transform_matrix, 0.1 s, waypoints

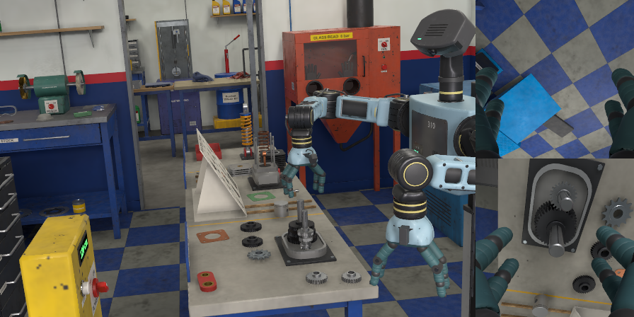R 424 -179 993, 0 1 -100, 99 13 0, 80, tips 18 -48 131, 19 48 131, -19 48 131, -19 -47 131. L 413 490 1001, 0 0 -100, -77 64 0, 110, tips 19 63 131, 19 -63 131, -19 -63 131, -19 63 131. Base. Camera 890 1454 1517, -16 -96 -24, -98 18 -7
right matrix: -0.129 0.992 0.004 0.424 0.992 0.129 0.005 -0.179 0.005 0.005 -1.000 0.993; gripper: 0.080; thumb: 0.018 -0.048 0.131; index: 0.019 0.048 0.131; middle: -0.019 0.048 0.131; ring: -0.019 -0.047 0.131
left matrix: -0.644 -0.765 -0.001 0.413 -0.765 0.644 -0.003 0.490 0.003 -0.001 -1.000 1.001; gripper: 0.110; thumb: 0.019 0.063 0.131; index: 0.019 -0.063 0.131; middle: -0.019 -0.063 0.131; ring: -0.019 0.063 0.131
base: 0.000 0.000 0.000

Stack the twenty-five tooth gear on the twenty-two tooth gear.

right matrix: -0.391 0.921 0.002 0.402 0.921 0.391 0.001 -0.073 0.000 0.003 -1.000 0.983; gripper: 0.081; thumb: 0.019 -0.049 0.131; index: 0.019 0.049 0.131; ring: -0.019 -0.048 0.131
left matrix: -0.649 -0.761 -0.001 0.413 -0.761 0.649 -0.002 0.490 0.003 0.000 -1.000 1.001; gripper: 0.111; thumb: 0.019 0.063 0.132; index: 0.019 -0.064 0.131; middle: -0.019 -0.064 0.131; ring: -0.019 0.064 0.131
base: 0.000 -0.001 0.000
